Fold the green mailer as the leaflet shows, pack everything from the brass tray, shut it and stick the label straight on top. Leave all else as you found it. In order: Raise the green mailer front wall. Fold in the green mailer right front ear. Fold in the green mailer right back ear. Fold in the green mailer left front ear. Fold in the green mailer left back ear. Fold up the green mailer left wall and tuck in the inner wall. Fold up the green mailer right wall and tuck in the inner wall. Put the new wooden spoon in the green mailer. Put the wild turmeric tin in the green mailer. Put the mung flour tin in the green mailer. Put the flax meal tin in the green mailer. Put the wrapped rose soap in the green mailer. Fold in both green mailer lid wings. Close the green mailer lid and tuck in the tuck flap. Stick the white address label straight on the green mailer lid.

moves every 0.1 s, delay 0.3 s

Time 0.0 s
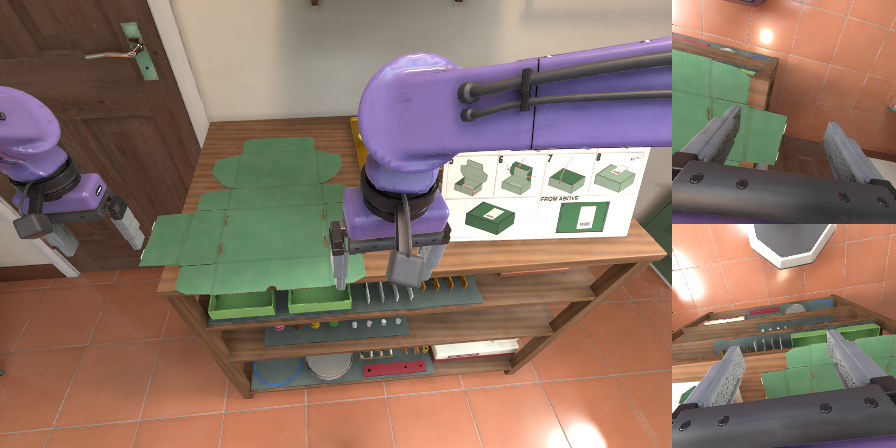C548 R516589309500600500401500487094e584510266 L407609337500600500401500488094e424515265 E493548

hold
B500500503
B500500509
B500500520
L499500499 B500500530
B500500540
B500500548
R499500500 L499500499 B500500556
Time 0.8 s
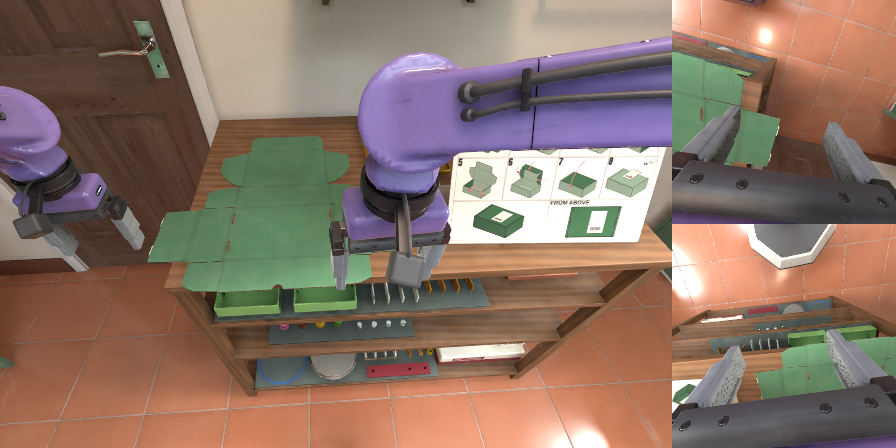C548 R516589309500600500401500487094e584510265 L406609337500600500401500488094e424515266 E493548

B500500563
B500500569
L499500500 B500500574
B500500578
B500500581
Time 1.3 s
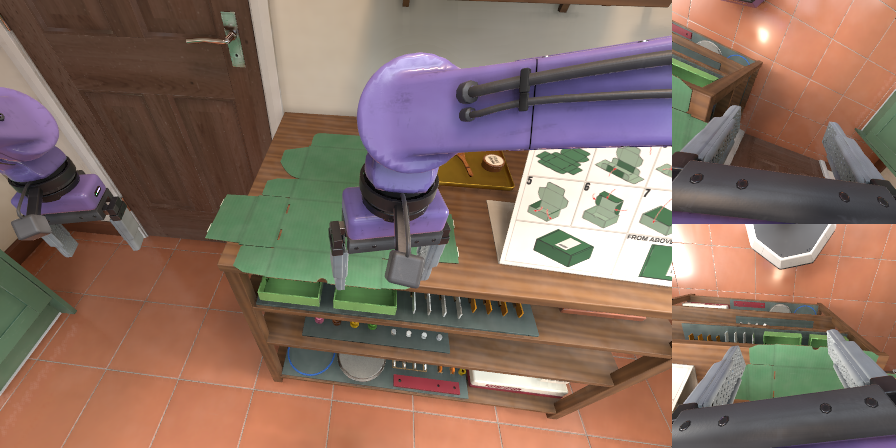C548 R516589309500600500401500487094e584510267 L406609337500600500401500488094e423514265 E493548

B500500583
L500500499 B500500584
B500500583
B500500581
L500499500 B500500577
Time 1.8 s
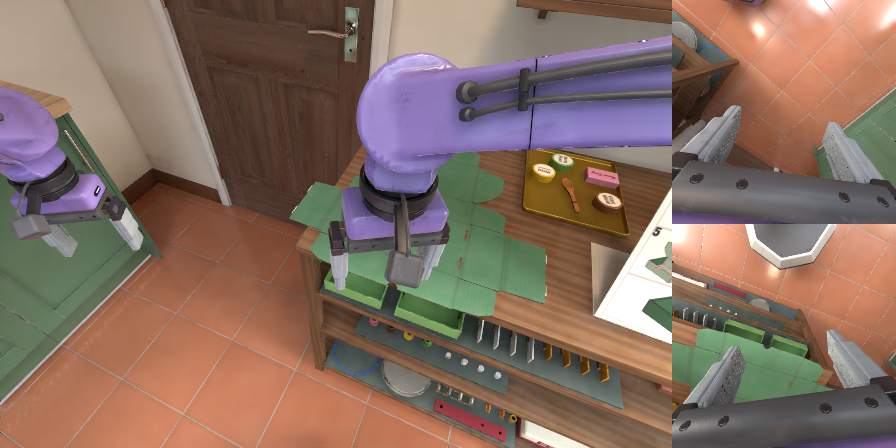C548 R516589309500600500401500487094e585510264 L406609337500600500401500488094e425514267 E493548

B500500573
B500500568
B500500561
L501500500 B500500554
B500500546
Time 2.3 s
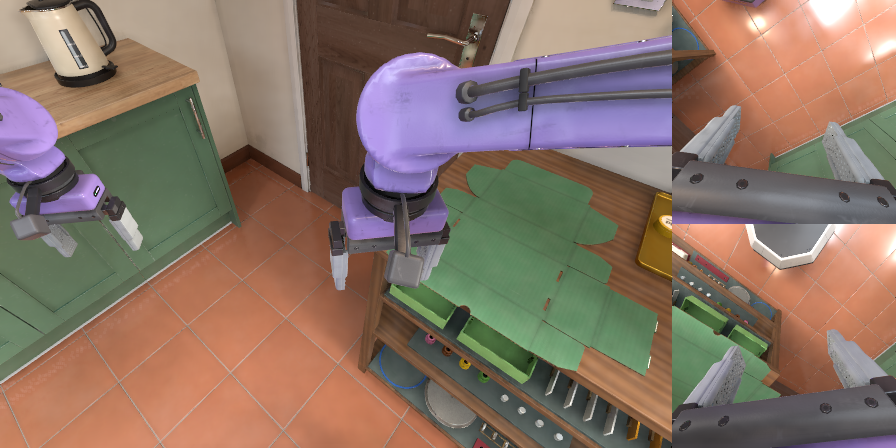C548 R516589309500600500401500487094e585510264 L406609337500600500401500488094e425514267 E493548

B500500537
B500500527
L501500501 B500500517
R501500500 L502500501 B501500508
B507500501
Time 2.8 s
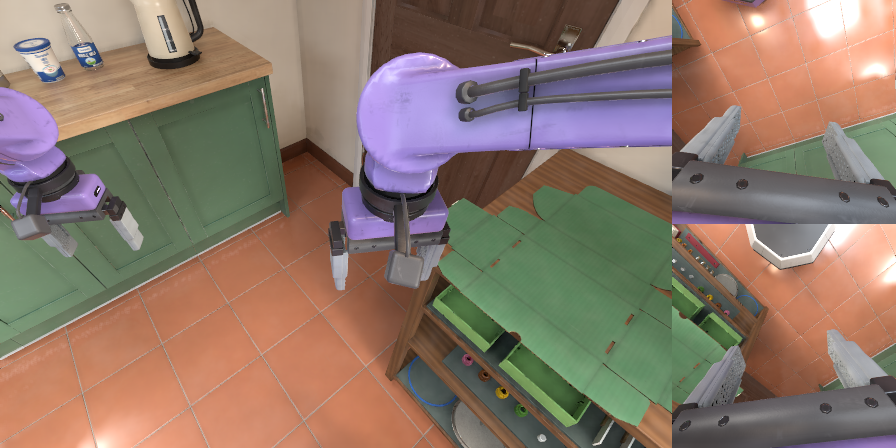C548 R516589309500600500401500487094e584510266 L406609337500600500401500488094e424514266 E493548

R501500500 B519500499
B534500499
B547500500
B556500500
B560500500
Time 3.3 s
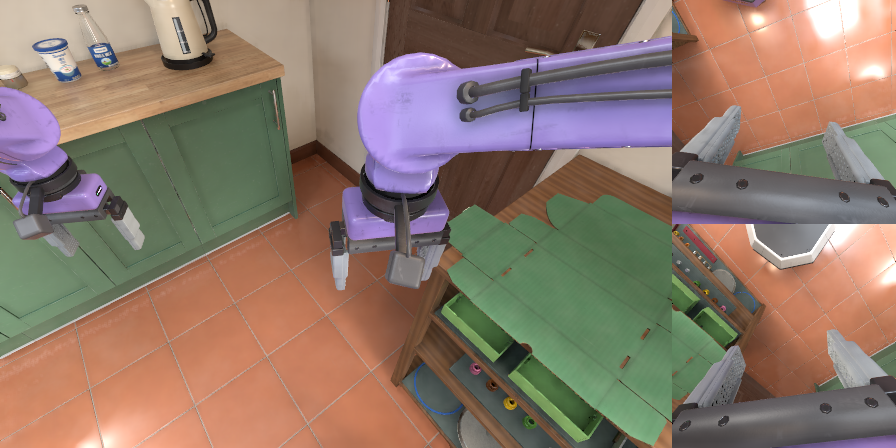C548 R516589310500600501401500487094e584511266 L406608338500600501401500488094e423515265 E493548

B560500500
B556500500
L500499499 B548500500
B537500500
B522500500
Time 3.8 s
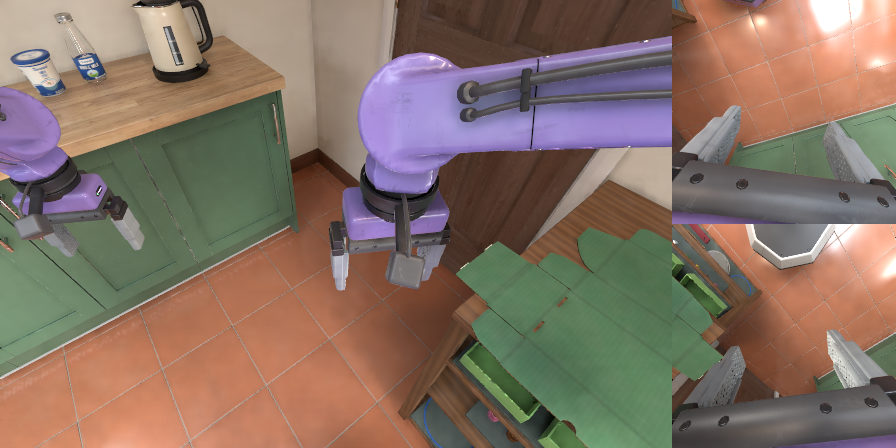C548 R516589309500600500401500487094e584510263 L407609337500600500401500488094e424514262 E493548

B508500499
B500500494
B499500485
B500500475
R501501503 L501501503 B500500466
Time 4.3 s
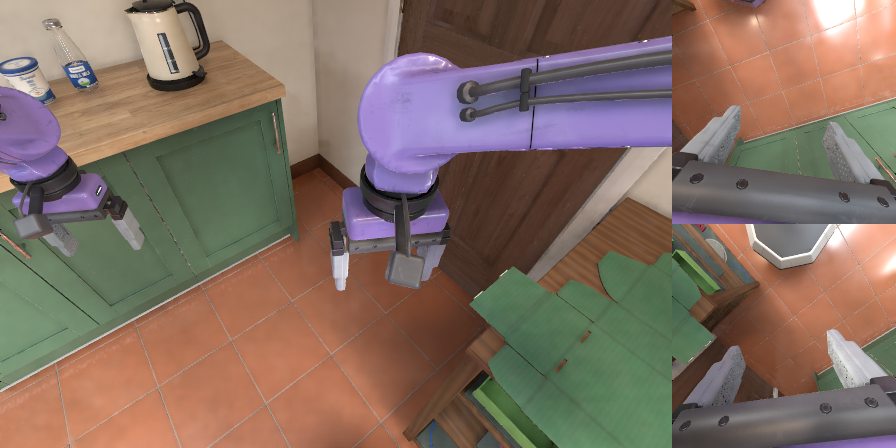C548 R516589309500600499401500487094e584510266 L407609337500600499401500488094e424515264 E493548

B500500458
L502499500 B500500451
R501499498 B500500444
B500500437
R501500500 B500500431
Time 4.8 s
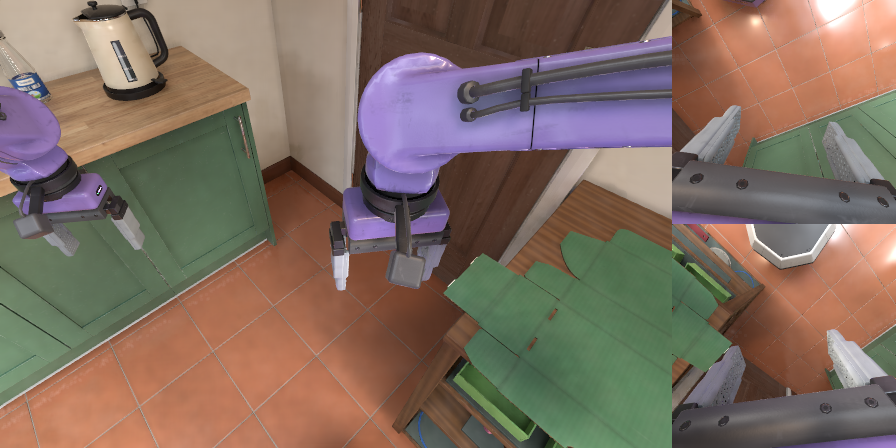C548 R516589309500600500401500487094e583510267 L407609337500600500401500488094e423515263 E493548

B500500426
L501500500 B500500422
L501499500 B500500419
B500500417
B500500416
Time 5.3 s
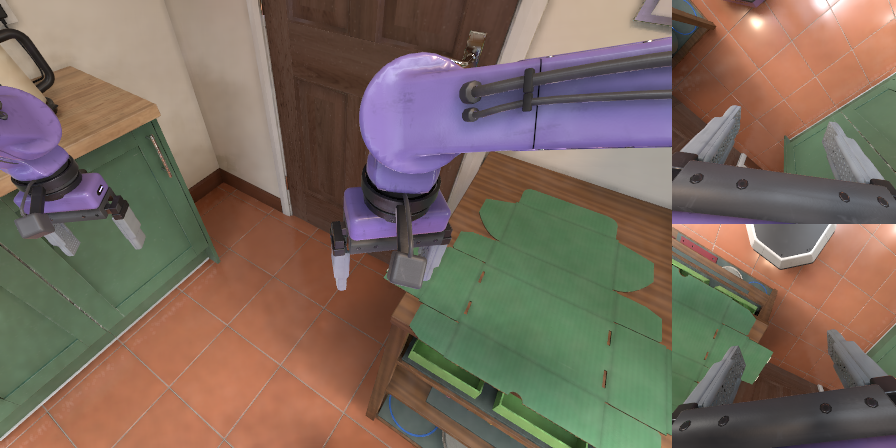C548 R516589309500600500401500487094e583510268 L407609337500600500401500488094e423515263 E493548

B500500416
R501500500 B500500416
B500500418
B500500420
B500500424
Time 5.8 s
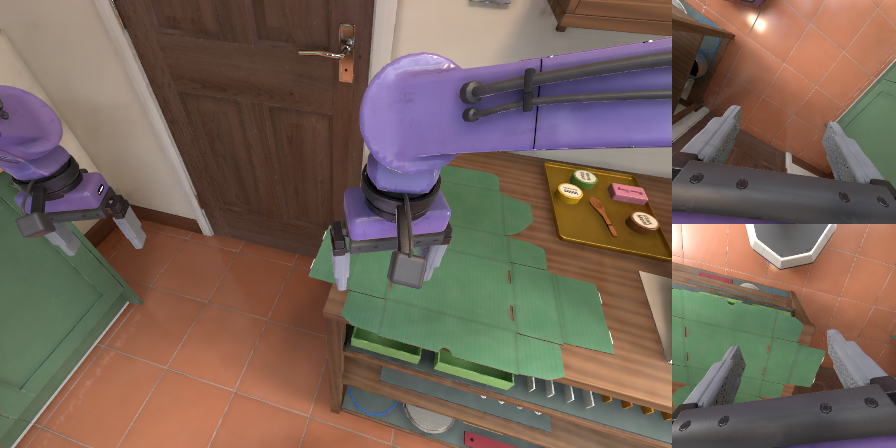C548 R516589309500600500401500487094e584510266 L407609337500600500401500488094e424515265 E493548

B500500429
B500500435
B500500441
R499500500 L499500499 B500500447
B500500455
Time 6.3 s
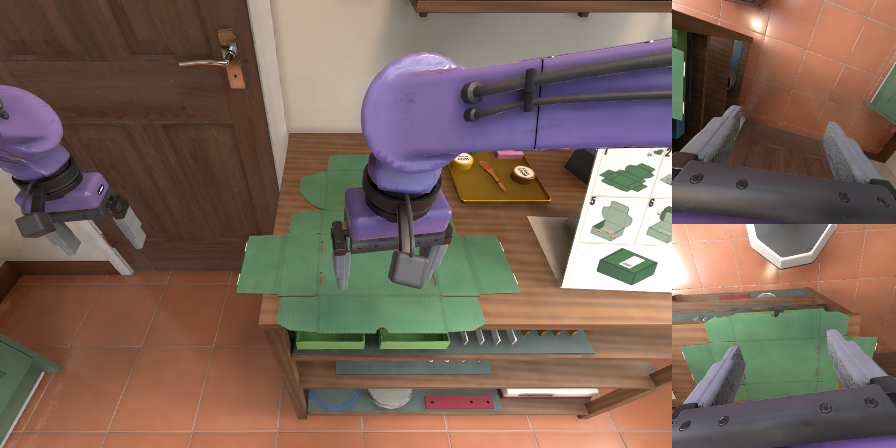C548 R516589309500600500401500487094e583510268 L407609337500600500401500488094e423515263 E493548

B500500463
B500500472
R499500499 L499500499 B500500480
B500500490
L499500499
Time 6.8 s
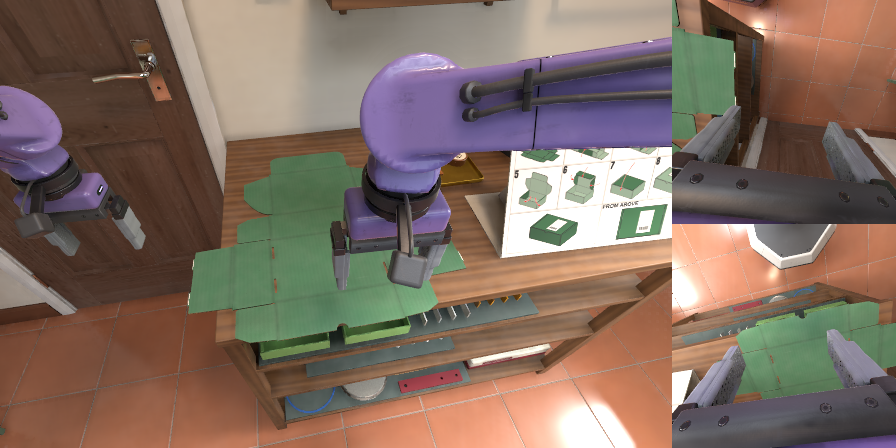C548 R516589309500600500401500487094e584510266 L407609337500600500401500488094e424515265 E493548

R499499500
hold
hold
hold
R501504503500492500476e507506511 L515501502
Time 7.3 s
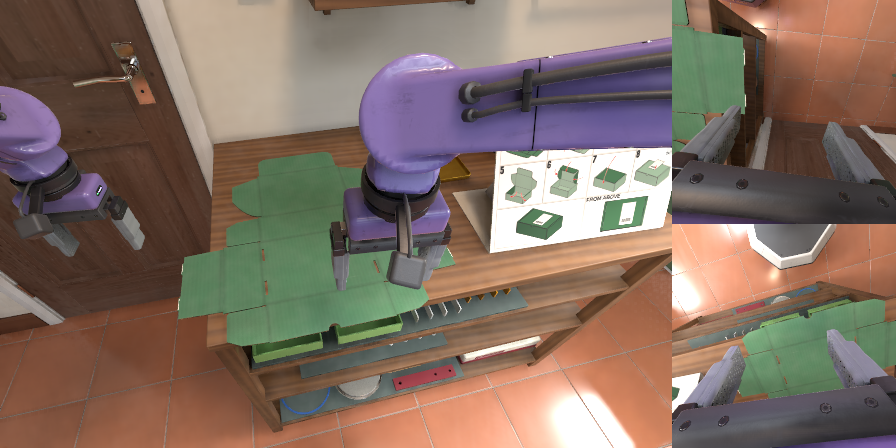C548 R516589309500600500401500487094e584510266 L407609337500600500401500488094e424515265 E493548

R502508506501485500500e513513522 L531503505500499500500
R504511508501480500500e517518529 L547504508500498500500
R506512509501479499500e517520529 L556504510500498500500
R505512508501478499500e516522528 L559505510500498500500
R503511508501478499500e514523526 L559505510500498500500
R502511508501479500500e512519521 L559505510500498499500
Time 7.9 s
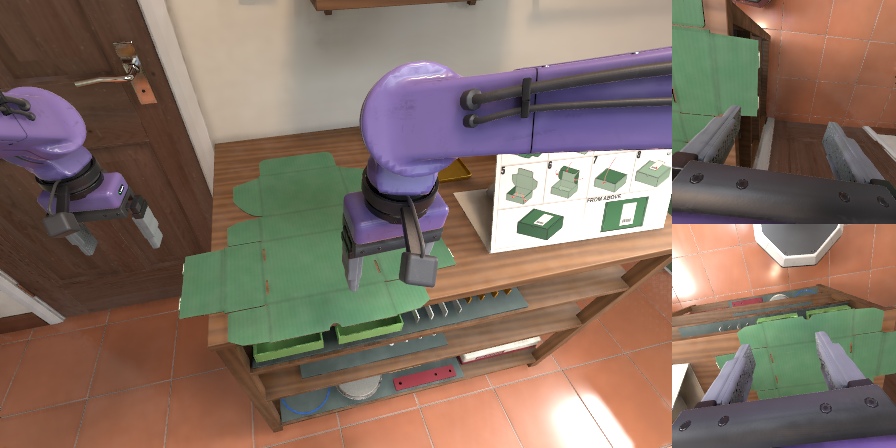C548 R517591311500600501404500472070e588514273 L416610339500600500401500486094e429514266 E493548

R503511508501479500500e509516516 L560505510500498499500
R504511508501479499500e507513513 L560505510500498499500
R504511508501479499500 L559506510500498500500e524509510
R503511508501479499500 L558505510500498500500e517510511
R503512508501479500500 L557505509500498499500e509511513
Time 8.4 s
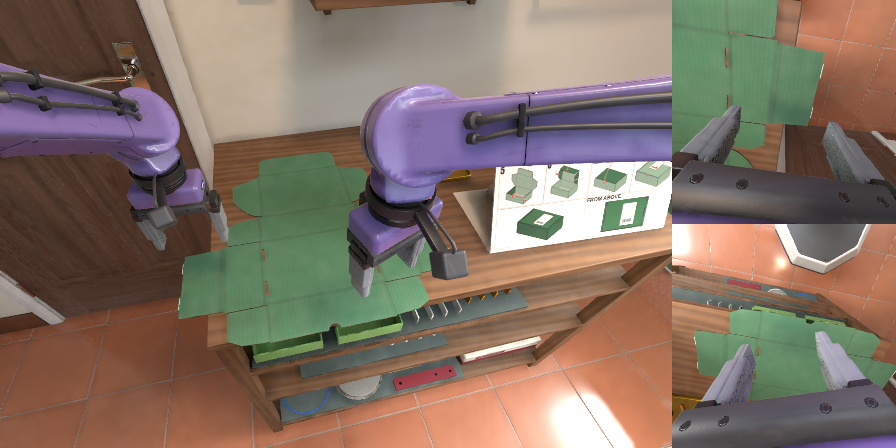C548 R518597315501600502419502441070e594523283 L443612343500600500401500483094e443516270 E493548

R503512508501479500500 L551504509e503512514
R504511509501479500500e504509507 L542503507501498499500e503511512
R504511508501479499500 L525502504
R503511508501479499500 L511501502
R503511508501478499500
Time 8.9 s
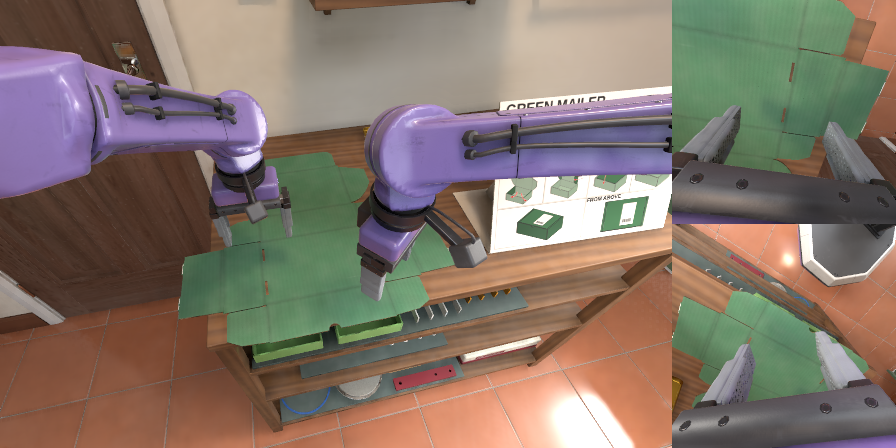C548 R520602318501600504441503420070e597530289 L467614347499600499402499480094e450521276 E493548

R503511509501478500500
R503511509501479500500
R504511508501479500500
R504511507501479499500e506515508
R503511508501479499500e506516508
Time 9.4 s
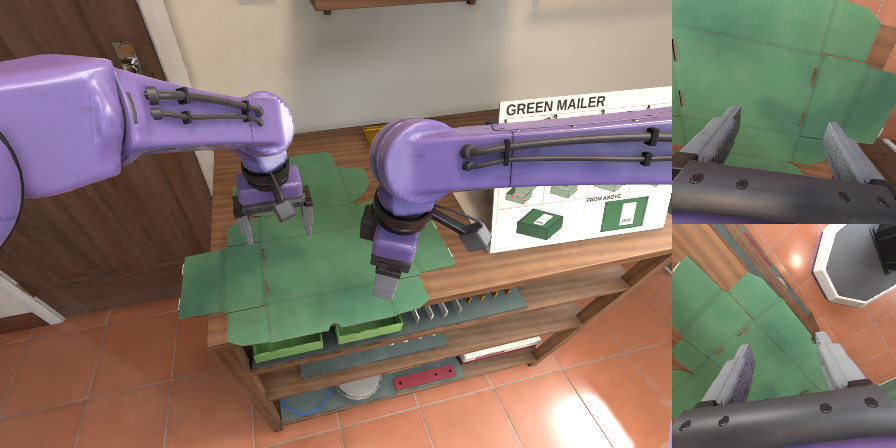C548 R521607322500600505472505404070e599534292 L476615349500600500402500479094e451523278 E493548

R503511508501479499500e506516507
R503511508501480499500
R502507505501486500500
R501503502
hold
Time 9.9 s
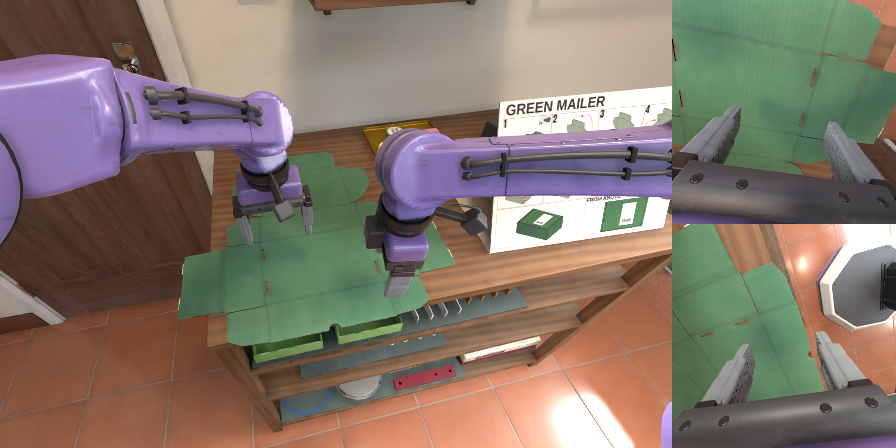C548 R523613326499600506509506401070e601541296 L476615349500600500402500479094e451522278 E493548

hold
hold
R497511499 L501514501
R494522499 L503529502e496512515
R491532498 L504543502e497519520
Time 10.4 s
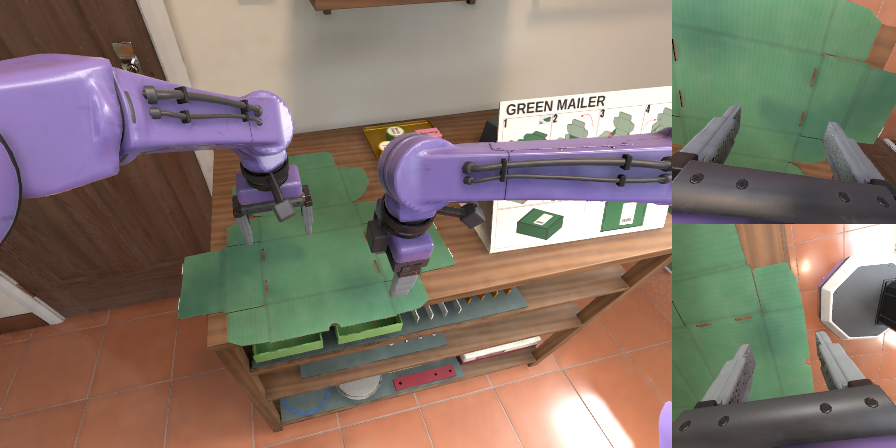C548 R524614328498600507521507403070e602543296 L476615349500600500402500479094e451522278 E493548

R490533499 L504547504
R490534498 L503544503
R491533498 L503537502e498520517
R492531498 L503527501e495515513
R492526498 L501518500
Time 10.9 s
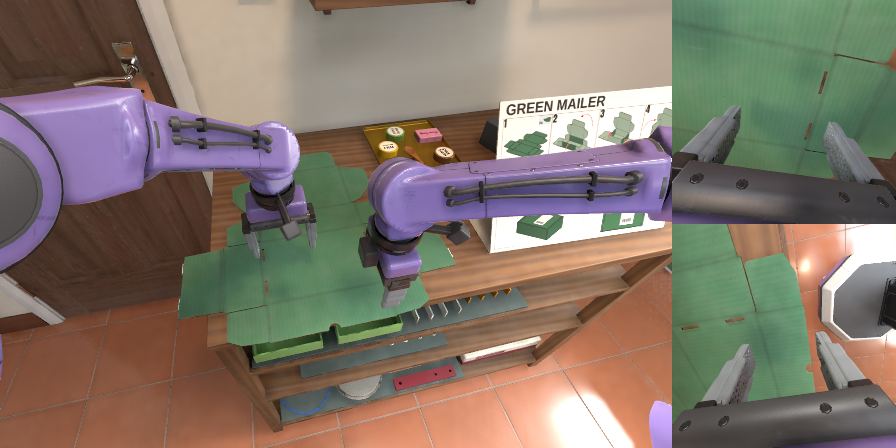C548 R521624327499600506521507403070e599546300 L477628349500600500402500479094e451528283 E493548

R495516499500499500500 L500513500
Re499506503 L500511499
L500510500
L500511500
hold
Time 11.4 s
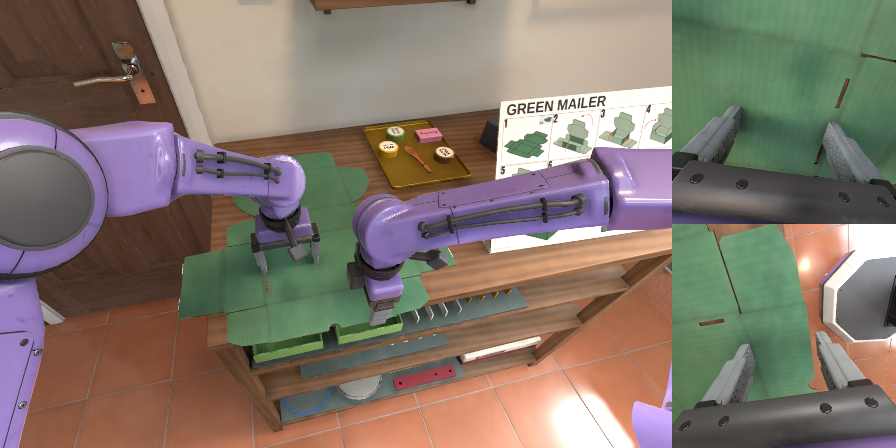C548 R518637326499600506521506402070e594550305 L478640350500600500402500479094e451535289 E493548

hold
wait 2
R499501503
R499501504
R500501504500500500500
R500501503
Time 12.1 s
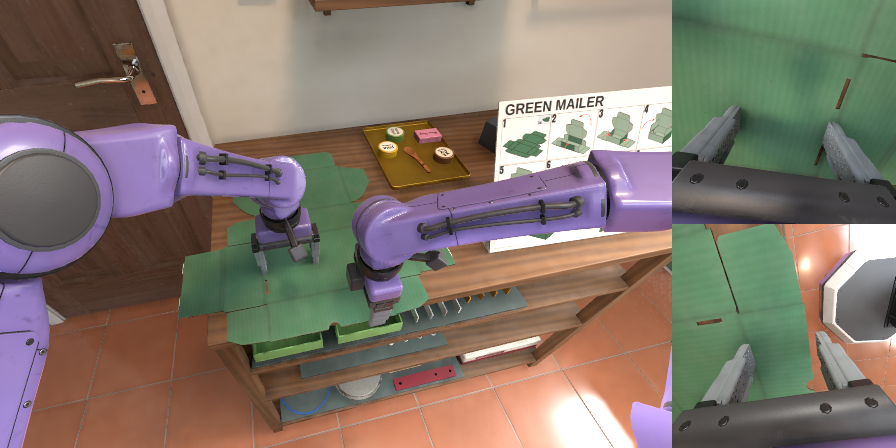C548 R517637327498600507522507403070e594551307 L478641351500600500402500479094e451536290 E493548

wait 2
R499505501 L500514500
R499509501 L500516500
R499511502
R499510504
R499508506
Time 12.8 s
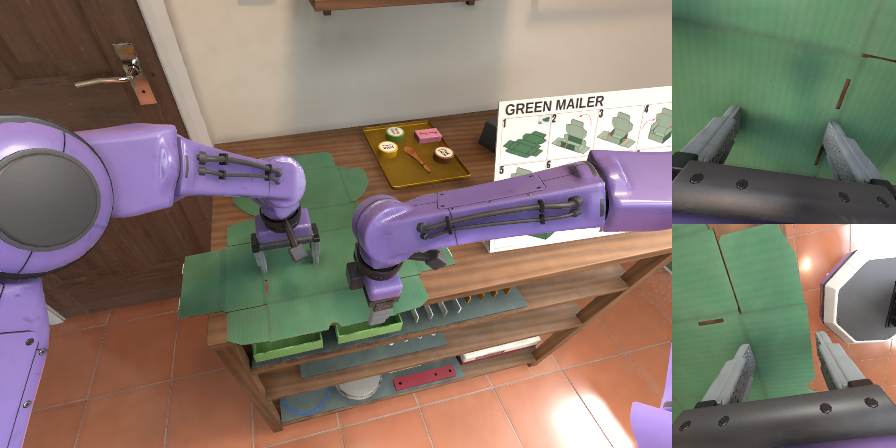C548 R517638327498600507522507403070e594551307 L478641351500600501402500479094e451536290 E493548

R499505508
R498503509
R498501509
hold
R498501507
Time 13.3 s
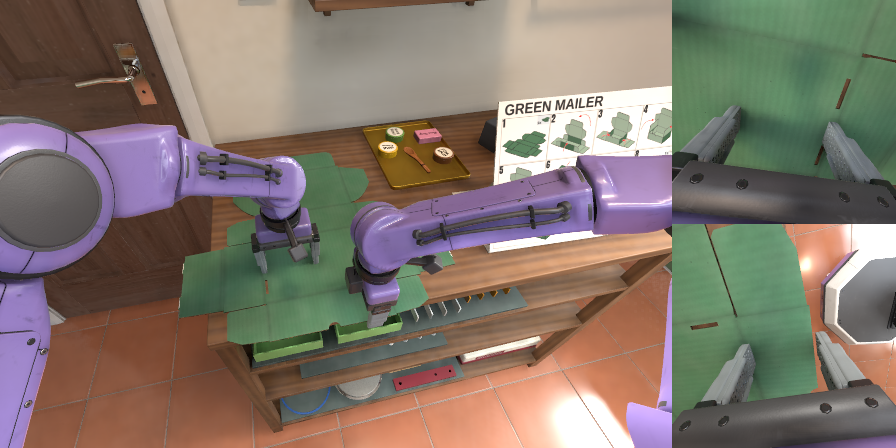C548 R517641328498600507522507403070e592553309 L478641352500600501402500479094e451536291 E493548

hold
hold
R498497507
R498492507
R498486508
R498483509e504494496
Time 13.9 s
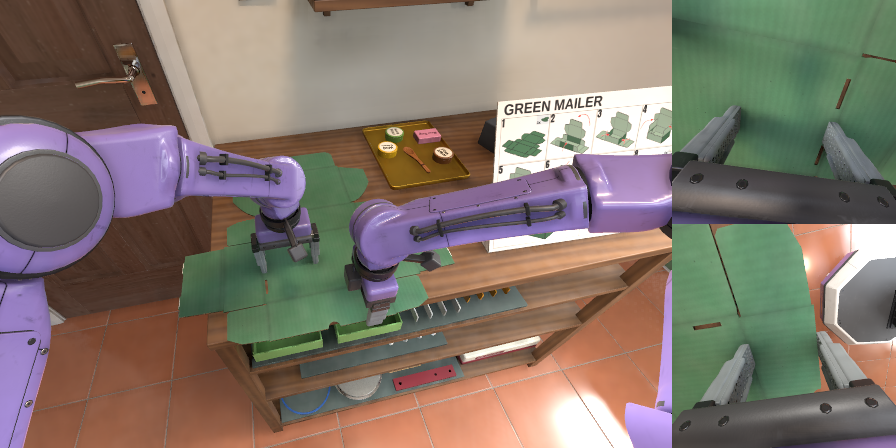C548 R517641330499600506522506403071e592553309 L478641352500600501402500479094e450536291 E493548

R497481511e503495497
R497483512
R498495505502500501500
R500509496
R501519492503501501500
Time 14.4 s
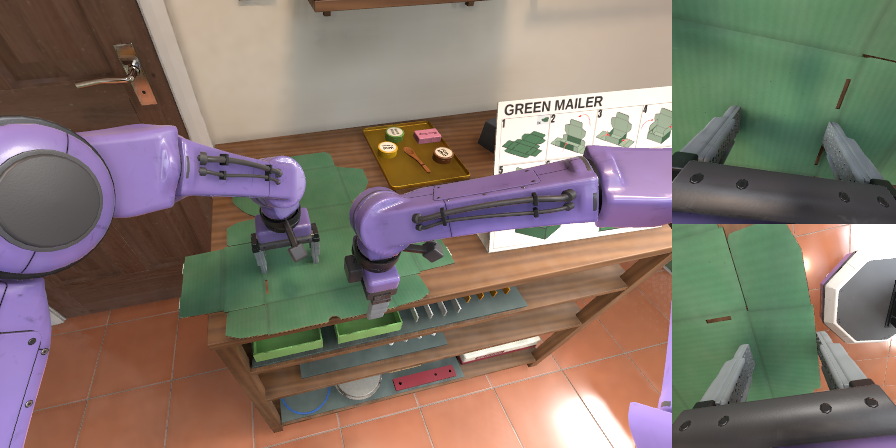C548 R517636330499600506522506403071e593551308 L478641352500600501402500478094e450536291 E493548

R501521493
R500517498
R500511503499500500500
R499506507498500500500
R499504508497500499500 L501516499
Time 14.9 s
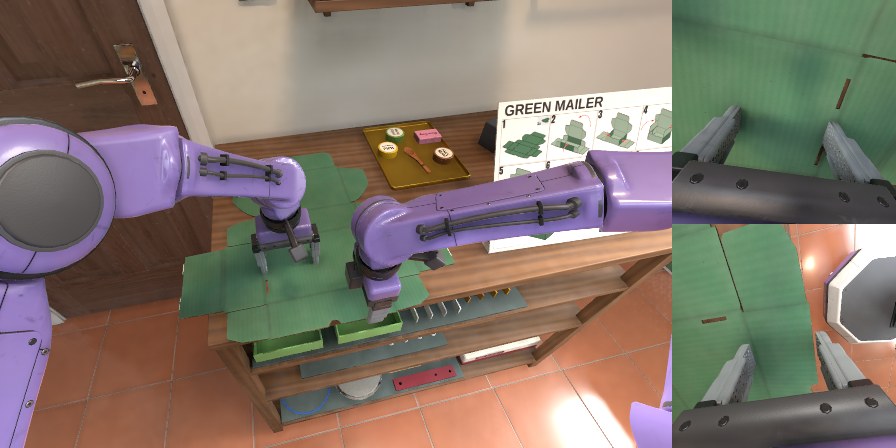C548 R517639328498600510522510403070e593552307 L478641352500600501402500478094e451536291 E493548

R498500509 L500516499
R498496507
R498490507
R498486507e503496497
R498482509
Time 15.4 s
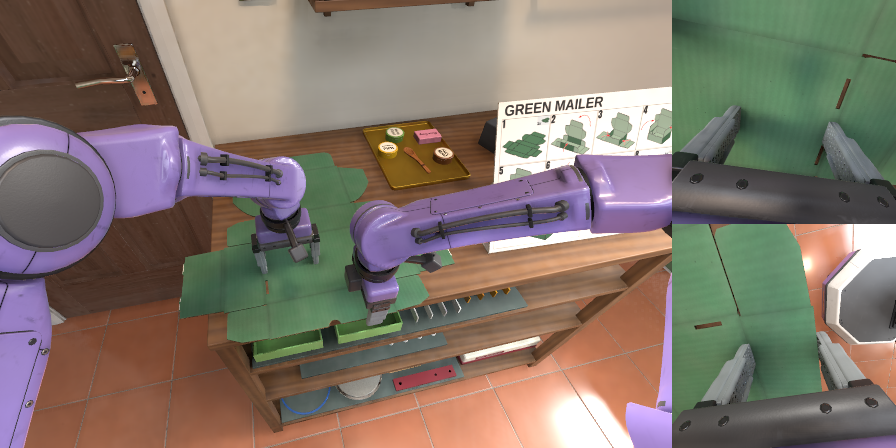C548 R517641329499600507522507403070e592553309 L478641352500600501402500478094e451536291 E493548

R497481511
R497479515
R496479518
R495481521
R494484524
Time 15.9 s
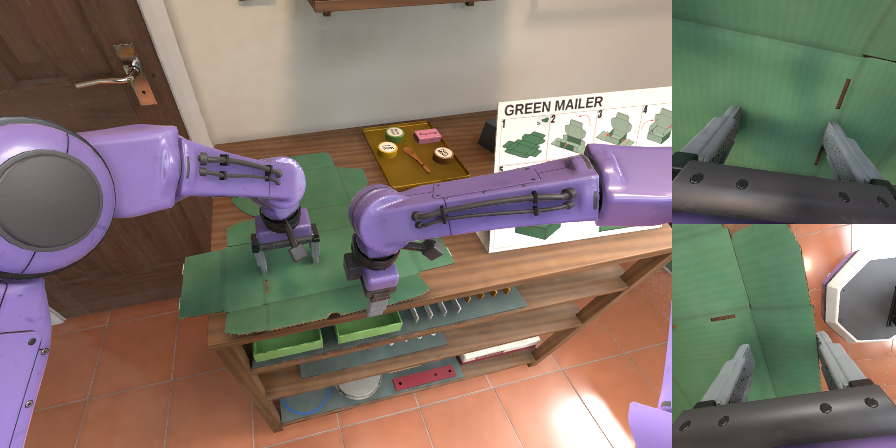C548 R516636331499600507522507403071e592550308 L478641352500600501402500478094e451536291 E493548

R494487526
R493489528e492502504
R493494529
R493498530
R493502530
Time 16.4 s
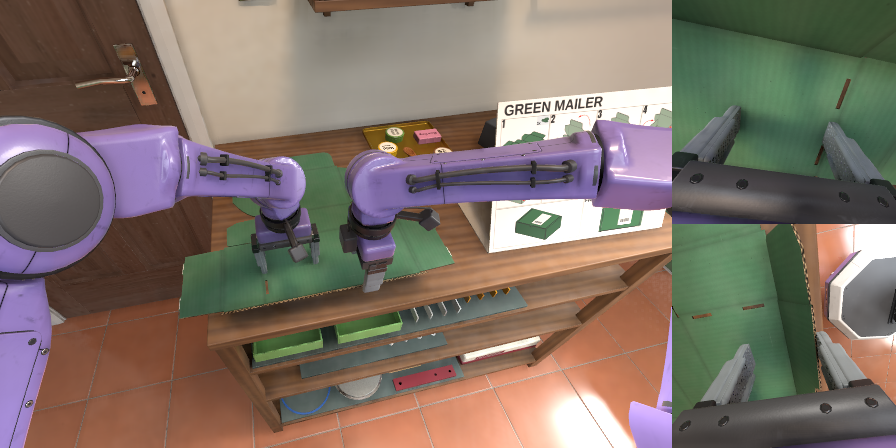C548 R514626339499600507522507403071e590547307 L478641352500600501402500478094e451536291 E493548

R494506529
R494510527
R495513525
R496516521
R497516517
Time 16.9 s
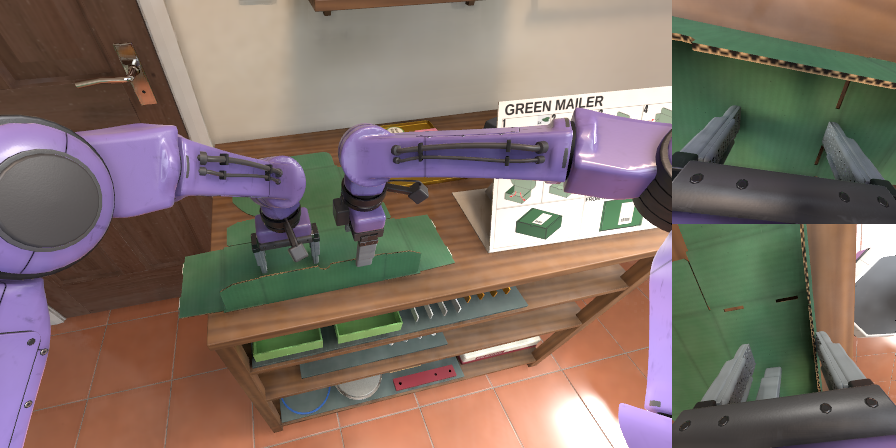C548 R512624349499600506522506403070e585549310 L478641352500600501402500478094e451536291 E493548

R498512511501500501500e499509504
R499506505502500501500
R501498494503500501500
R503492485
R505492477500500500500
